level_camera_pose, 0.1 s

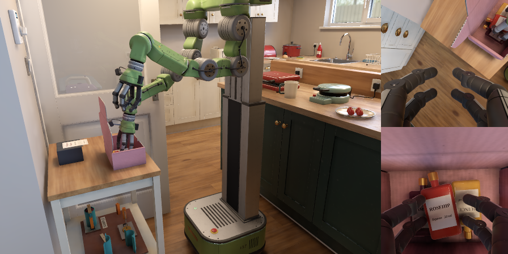R -341 549 1279, -23 97 -11, -42 1 91, 54, tips 19 -35 146, 18 35 146, -18 35 146, -18 -36 146. L -265 284 1076, -32 93 -20, 47 34 82, 21, tips 19 19 146, 18 -19 147, -18 -19 147, -18 19 147. Base. Camera 1394, -1 33 94, 100 3 0
R415637570477597489458501591054t500500500i500500500m500500500r500500500 L434571519468593480547534582021t500500500i500500500m500500500r500500500 B500500500

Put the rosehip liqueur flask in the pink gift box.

R415636570477597489458500591065t500493501i500506501m500506501r500494501 L434571519468593480547534581022
